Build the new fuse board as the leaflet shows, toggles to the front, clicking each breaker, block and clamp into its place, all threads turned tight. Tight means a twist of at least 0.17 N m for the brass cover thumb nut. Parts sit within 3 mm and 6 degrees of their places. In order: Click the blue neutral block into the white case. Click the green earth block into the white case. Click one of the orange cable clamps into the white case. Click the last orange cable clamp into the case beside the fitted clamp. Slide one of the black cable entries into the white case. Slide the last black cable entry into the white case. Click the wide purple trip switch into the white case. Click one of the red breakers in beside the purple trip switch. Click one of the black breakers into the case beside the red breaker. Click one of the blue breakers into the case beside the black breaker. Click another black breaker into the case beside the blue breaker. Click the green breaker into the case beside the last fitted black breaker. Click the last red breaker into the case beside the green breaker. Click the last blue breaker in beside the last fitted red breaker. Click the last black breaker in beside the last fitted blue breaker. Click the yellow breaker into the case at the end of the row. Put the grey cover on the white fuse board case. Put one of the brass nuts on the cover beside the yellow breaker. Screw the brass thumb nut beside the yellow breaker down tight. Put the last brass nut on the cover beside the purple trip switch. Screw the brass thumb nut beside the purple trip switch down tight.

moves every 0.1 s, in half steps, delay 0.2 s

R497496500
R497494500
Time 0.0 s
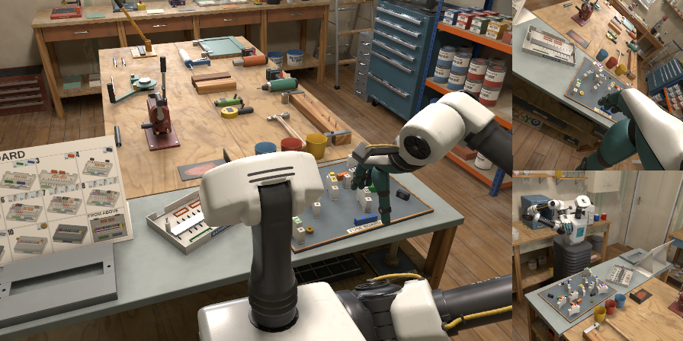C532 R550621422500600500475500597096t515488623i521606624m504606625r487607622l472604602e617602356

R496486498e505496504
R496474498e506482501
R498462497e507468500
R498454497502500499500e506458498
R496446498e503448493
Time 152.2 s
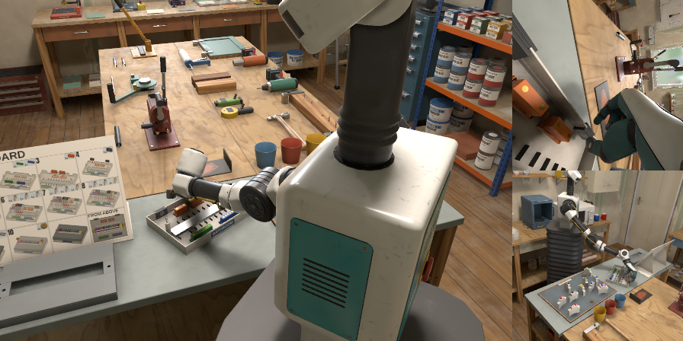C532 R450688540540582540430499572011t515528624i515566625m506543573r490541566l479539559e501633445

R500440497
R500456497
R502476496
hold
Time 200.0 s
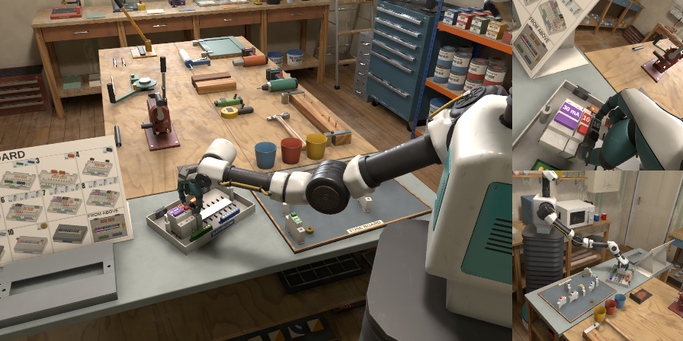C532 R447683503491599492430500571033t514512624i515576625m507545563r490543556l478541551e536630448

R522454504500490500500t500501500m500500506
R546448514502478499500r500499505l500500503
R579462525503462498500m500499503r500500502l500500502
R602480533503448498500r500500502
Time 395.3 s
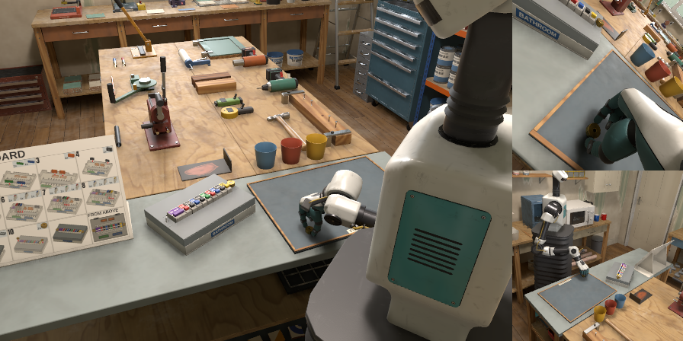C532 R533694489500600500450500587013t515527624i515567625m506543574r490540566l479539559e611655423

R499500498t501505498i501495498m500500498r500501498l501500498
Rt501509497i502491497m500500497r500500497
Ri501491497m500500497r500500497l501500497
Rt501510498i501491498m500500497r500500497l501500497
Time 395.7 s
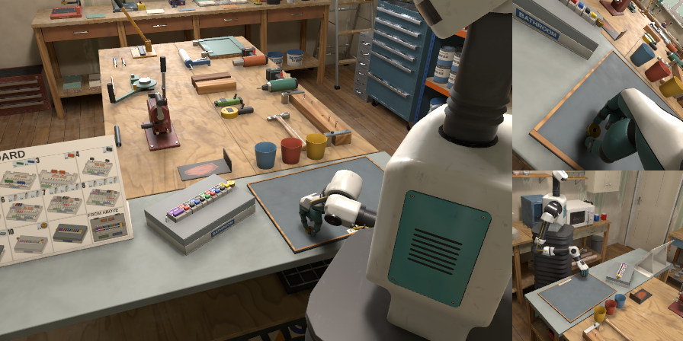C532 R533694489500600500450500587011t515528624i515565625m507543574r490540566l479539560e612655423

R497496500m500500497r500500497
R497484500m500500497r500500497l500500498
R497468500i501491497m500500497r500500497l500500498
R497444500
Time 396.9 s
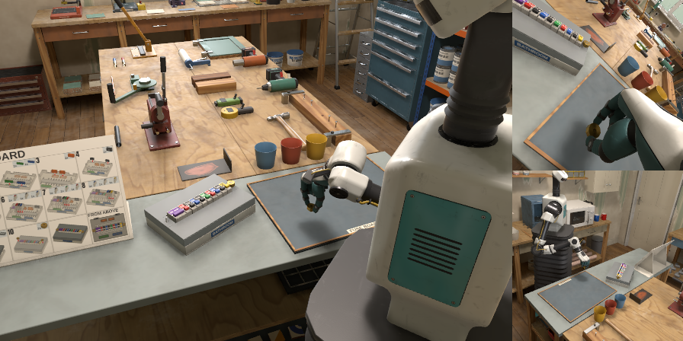C532 R533673489499600500450500587010t515529624i515564625m507544563r490541557l478541552e614651435

R496498498
hold
hold
B501501504
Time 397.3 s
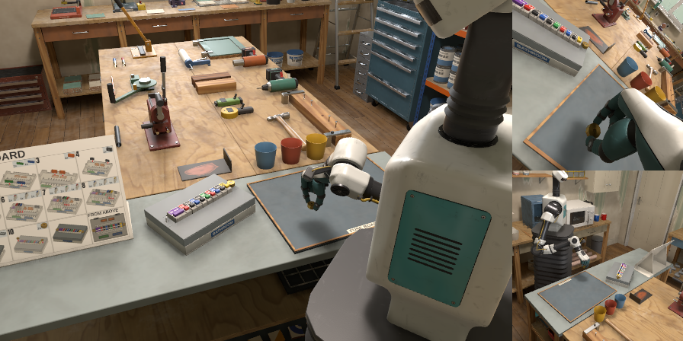C532 R533672489500600500450500587010t515529624i515564625m507544563r490542556l478542551e614651436

B506506516
B512512533
B517517549
B520521559
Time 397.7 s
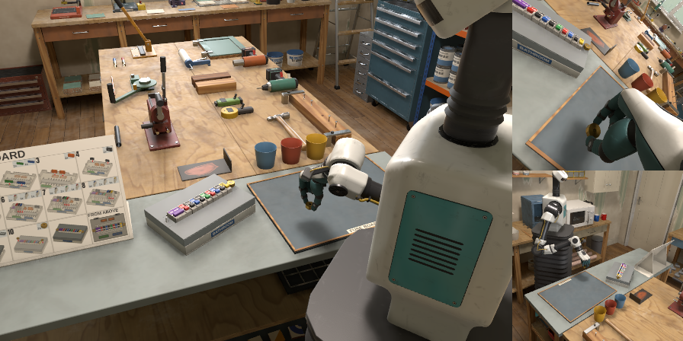C532 R530672488499600499449500586010t515529624i515564625m507544563r490542556l478542551e611651437

B523524565
R498498497502502499500 B523524566
B521522560
B518518551
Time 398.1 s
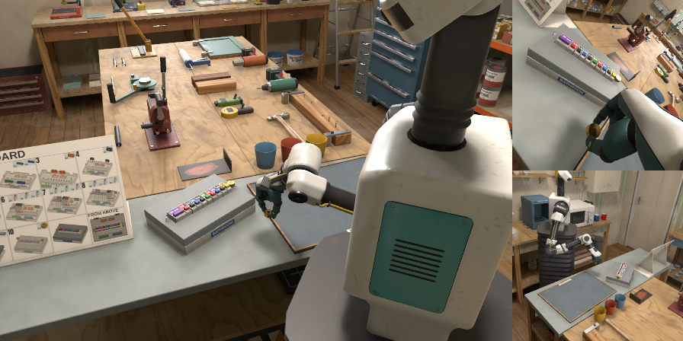C532 R498672479500600499435500576010t515529624i515564625m507544563r490542556l478542551e587652441

B512513537
B506507520
hold
hold
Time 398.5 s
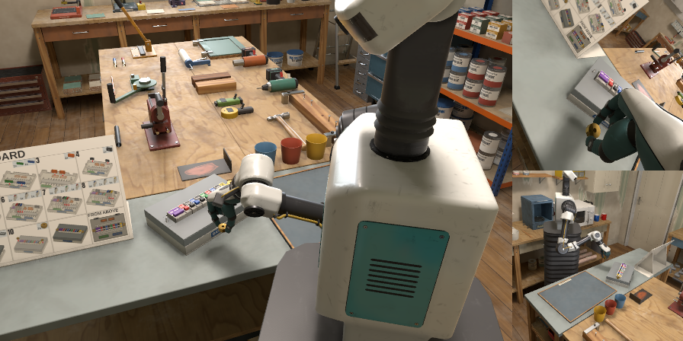C532 R471672465500600500425500566010t515529624i515564625m507544563r490542556l478542551e566652442

hold
hold
hold
hold
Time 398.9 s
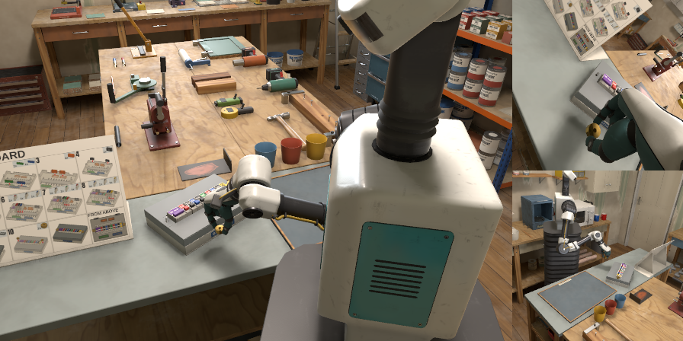C532 R471672465500600500424500565010t515529624i515564625m507544563r490542556l478542551e565651442

hold
hold
hold
hold
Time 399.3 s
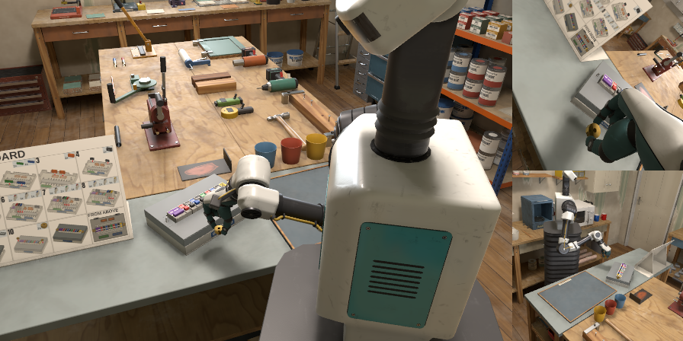C532 R471672464500600500424500565010t515529624i515564625m507544563r490542556l478542551e565652441

R496498498
R483498504500496500500
R467498516500494500500
R445496529500488500500
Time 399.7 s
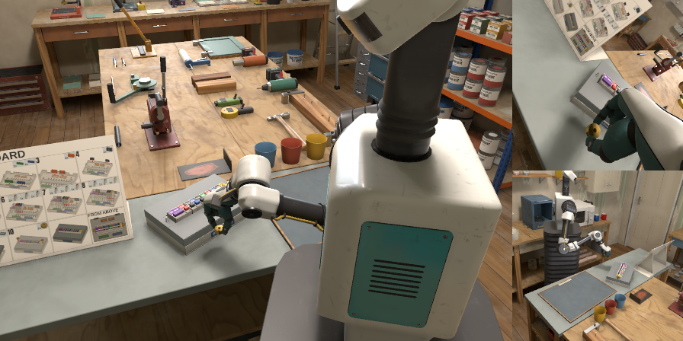C532 R471672464500600500424500565010t515529624i515564625m507544563r490542556l478542551e565652442

R427496539500484500500
R414496548500482500500
R407496551500480500500
R403496554501480502500
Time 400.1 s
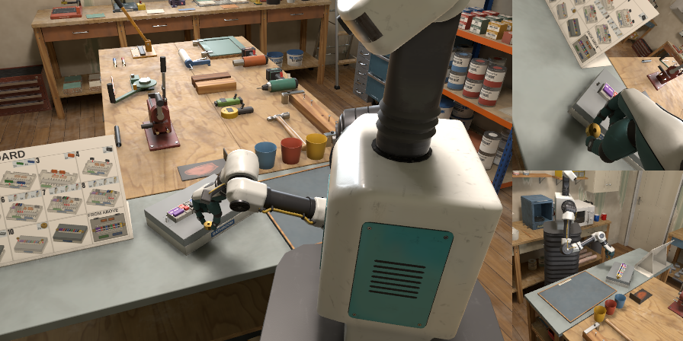C532 R462672470500600500419500559010t515529624i515564625m507544563r490542556l478542551e557651447

R405496553501480502500
R413498550501480502500
R424500542501482502500
R448508527501488502500
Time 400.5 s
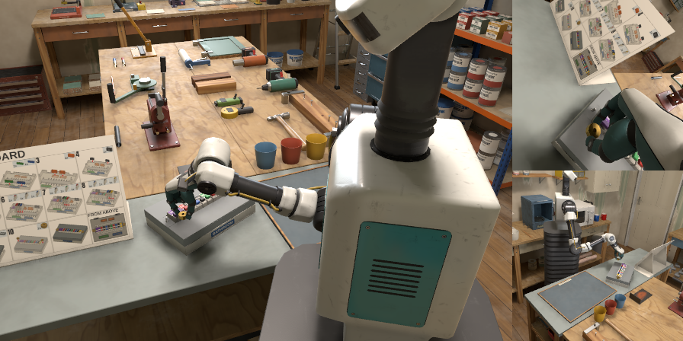C532 R443672481500600499412501548010t515529624i515564625m507544563r490542556l478542551e538650452

R472516512
R491512504503498500500
hold
hold
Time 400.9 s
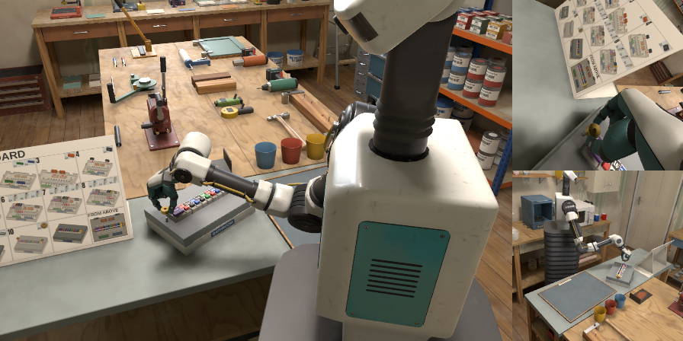C532 R432674487500600499408501540010t515529624i515564625m507544563r490542556l478542551e526648452

R502498496
hold
R500502497
R503512498
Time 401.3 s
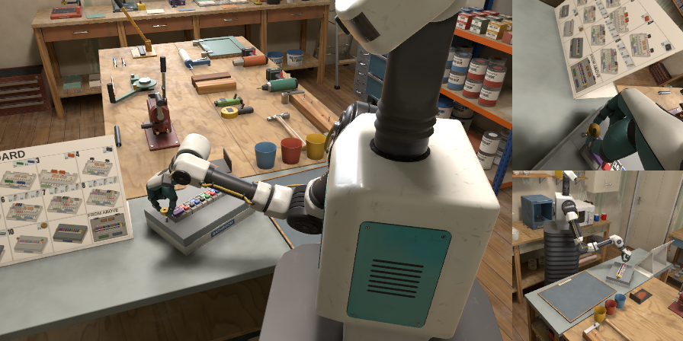C532 R432675488500600500408500539010t515529624i515564625m507544563r490542556l478542551e526649451

R503518498
R502520496
R500516497
R500514497498500501500
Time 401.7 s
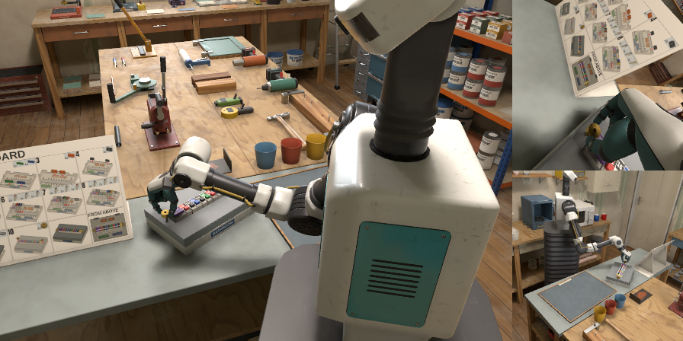C532 R432677488500600500408500539010t515529624i515564625m507544563r490542556l478542551e527649451

R500508497498514501500
R500504497500542500500
R500500497500564500500
R499500496500574500500
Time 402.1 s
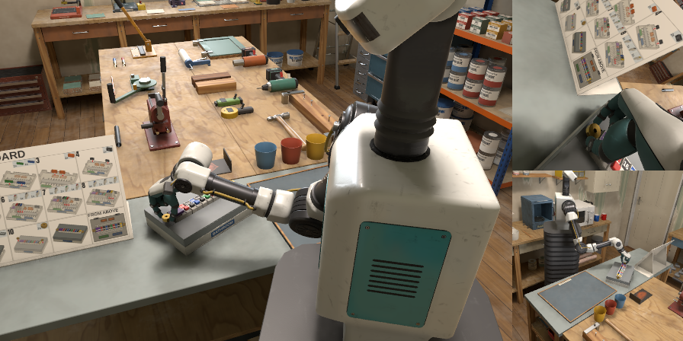C532 R432681488500600500409500542010t515529624i515564625m507544563r490542556l478542551e527650449

R499500498502576499500
R499500498502576499500
R500500497502560499500
R500500497502534499500
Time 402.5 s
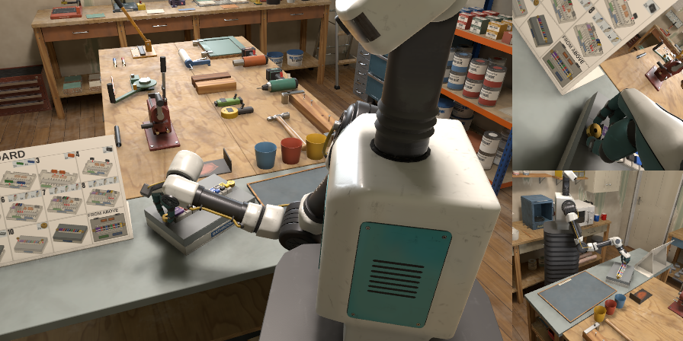C532 R432681488500600499437500578010t514529624i516564625m507544563r490542556l478542551e519653439

hold
R500498497500502500500t504510498i501492498m500501500r500501499
hold
hold
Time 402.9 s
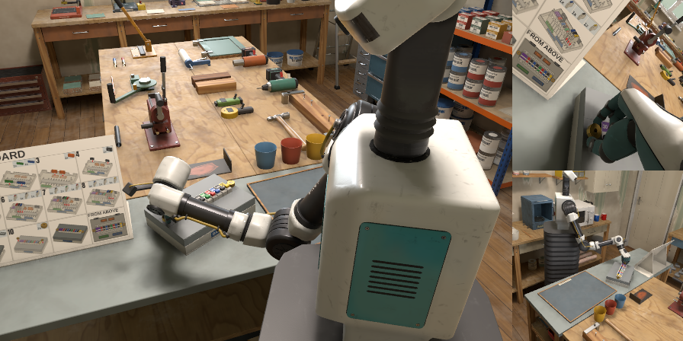C532 R432681488500600500461500592010t513529624i516564625m507544563r490542556l478542551e513653434

R500500497t503508498i501493498
Rt500503499i500498499
Rt500499500i500501500
Rt500497500i500502500
Rt500498500
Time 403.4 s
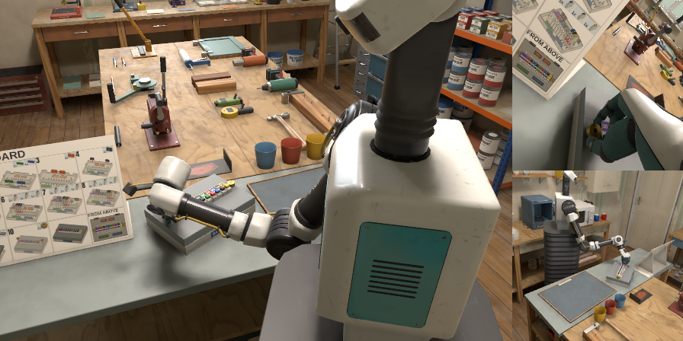C532 R432681488500600500461500592011t514529624i515564625m507545563r490543556l478542551e513653434

hold
R502496499500494500500
R502496499500458500500t501499500i500501500m500499505r500497503l500500502
R502496499500424500500m500499506l500500503
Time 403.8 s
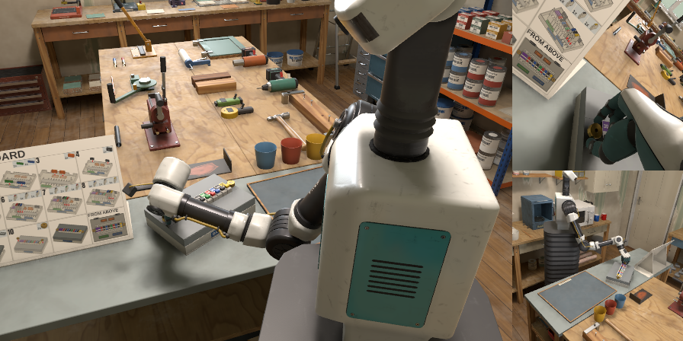C532 R432681487500600500461500592014t514527624i515566625m507545563r490543556l478542551e513653434

R503494498501436502500m500500506r500498506l500499503
R503494498501470502500i500501500m500500502l501498505
Rm499500502
Rm499500502r500500502l500500502
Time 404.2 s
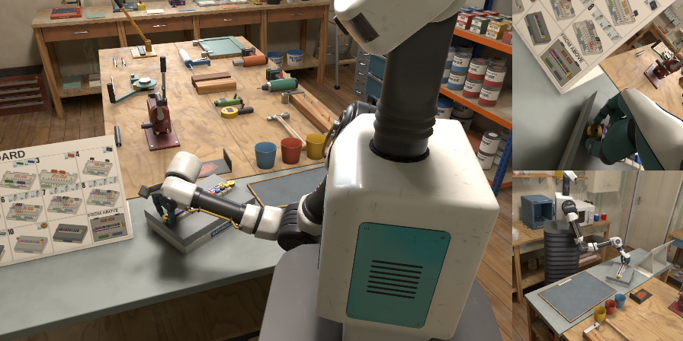C532 R432681488500600500431500573015t514526624i515567625m507544568r490540559l478541554e521653440

Rr500500502l500500502
Rm500500502r500500502
Rm500500502r500500502
R503494500m500500502r500500502
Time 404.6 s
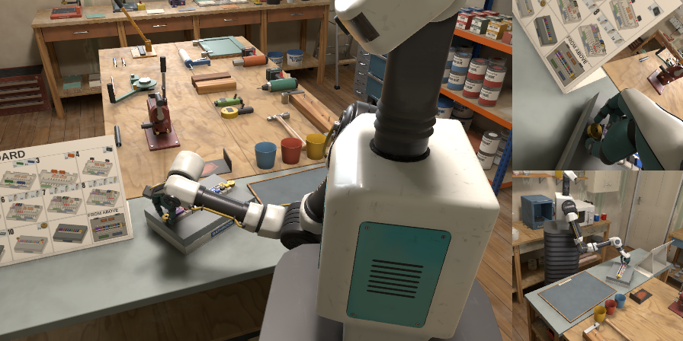C532 R432681487500600500429500571016t514526624i516568625m506544571r490540563l478540558e522653440

Rm500500502
hold
hold
R496496508m500500501
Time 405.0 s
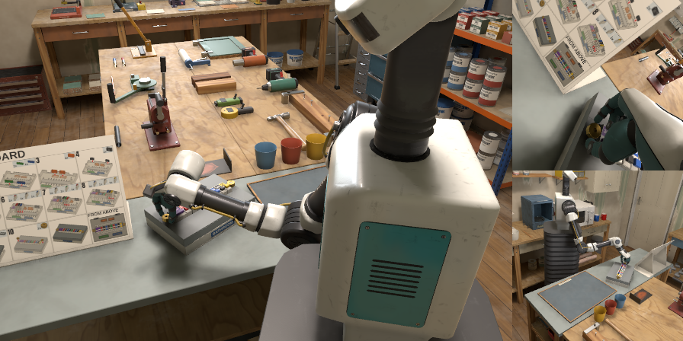C532 R432681488500600500429500571015t514526624i516568625m506544573r490540566l478540559e522653441

R492496516
R487496509
R485498496t500503500
R479498491500498500500t500506500
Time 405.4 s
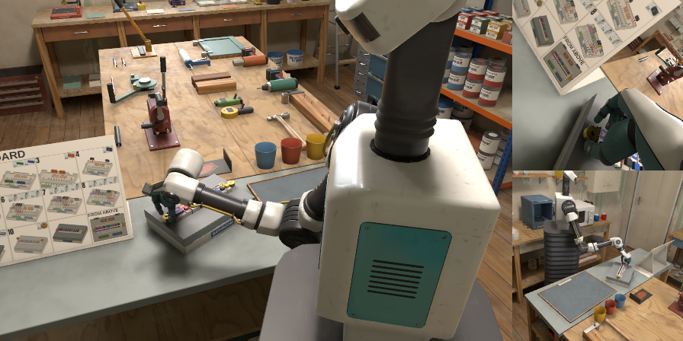C532 R431681490500600500429500571020t515521625i515568625m506544574r490540566l478540559e521652442

R474498494t502508500
R473498500500500500500t503510499
R477498502t504514498
R496498483t502516498
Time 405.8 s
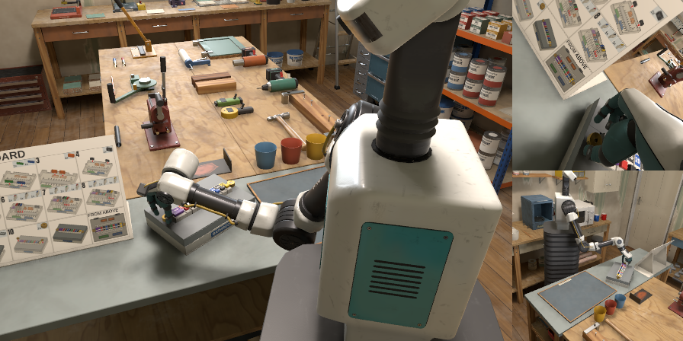C532 R428681489500600500429500570025t514516625i516568625m506544574r490540566l478540559e517652441

R521496461t499514498
R546498450t498506499
R553496460t499497500
R531496485t499493501
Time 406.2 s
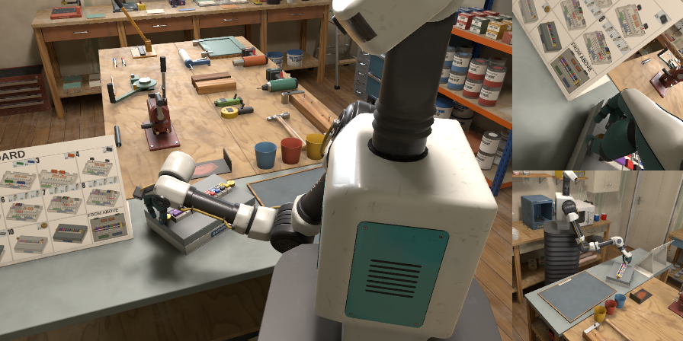C532 R428681484500600500429500571009t516532624i516568625m506544574r490540566l478540559e516653438

R500496507
R489498520i499497500
R496498522
R511496522i498501501
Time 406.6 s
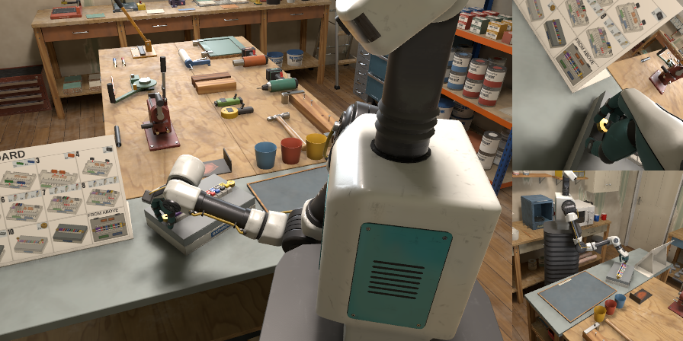C532 R432681482500600500429500570014t515526624i516567625m506544574r490540566l478540559e522655436

R520496525
R508498529i498499500
R488498528
R475496513i500498499
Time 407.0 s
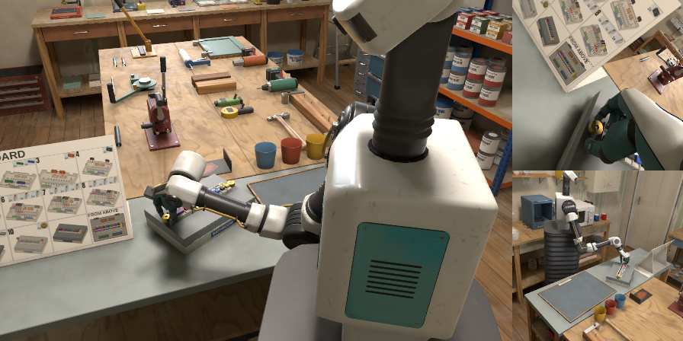C532 R433681487500600500429500570017t515526624i515571626m506544574r490540566l478540559e523654440

R475496496
R475496489
R473496492t503506499
R472496502t504509499
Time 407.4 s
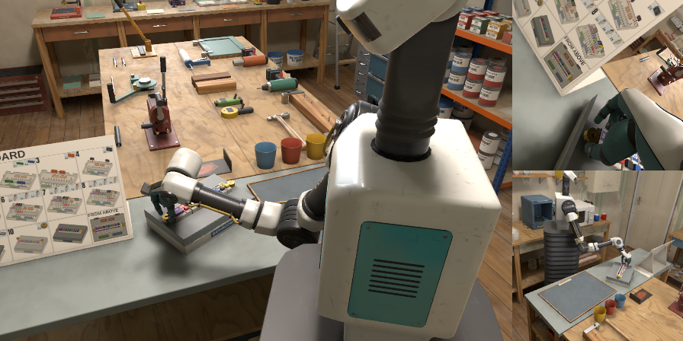C532 R430681489500600500429501571021t512520625i515568625m506544574r490540566l478540559e519652442

R478496503t503511498
R498496484t501513498
R522496462t499511498
R544498452t498507499
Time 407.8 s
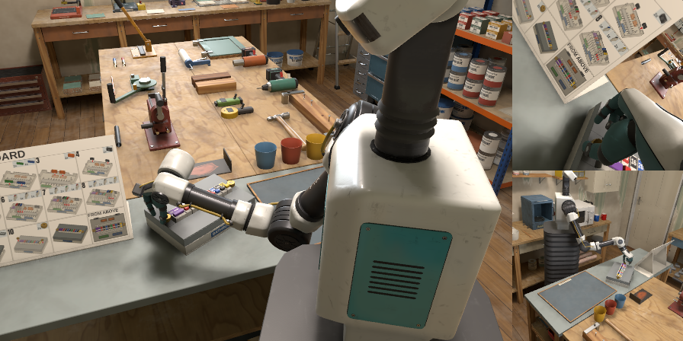C532 R426681488500600500429500570018t518523625i515568625m506544574r490540566l478540559e515651440

R550496460t499498500
R530496484t499495501
R501496509
R491498521
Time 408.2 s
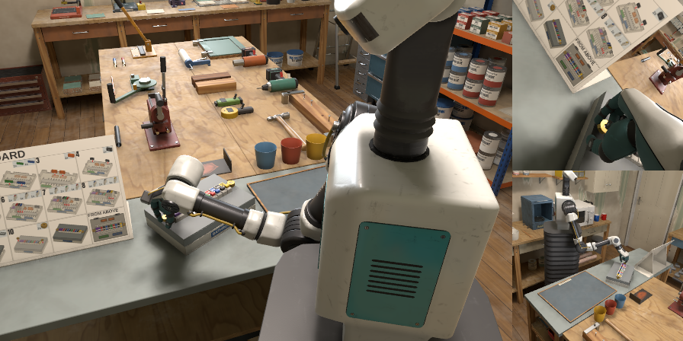C532 R433681481499600500429500570012t516530623i515569625m506544574r490540566l478540559e522655436

R496498525i500502500
R510498525t500499500i499503501
R520496525i499503501
R508498529
